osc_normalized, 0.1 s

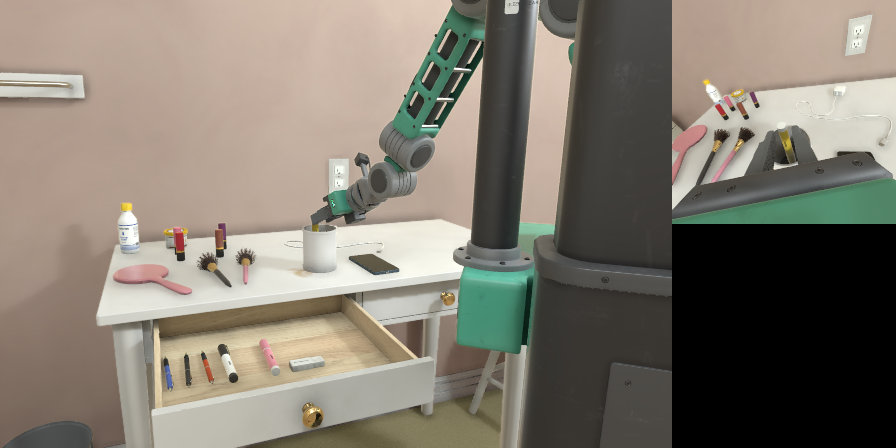R 418 554 889, 49 75 -44, 84 -54 0, 28. Camera -627 146 1120, 92 33 -21, 34 -94 1

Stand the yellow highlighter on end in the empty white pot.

[-0.045, -0.069, 0.094, 0.000, 0.000, 0.000, -0.24]
